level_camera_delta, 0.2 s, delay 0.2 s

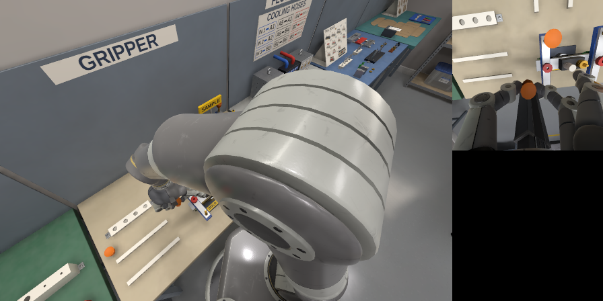R -184 654 245, 2 100 2, 83 -3 55, 20, tips 0 -22 175, 30 96 176, 0 21 177, -30 95 176. Base. Camera 1726, 0 80 59, 100 0 0

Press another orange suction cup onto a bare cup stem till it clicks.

R593517492500500498486t500509497i500499500m500486495r500500500 B500500500
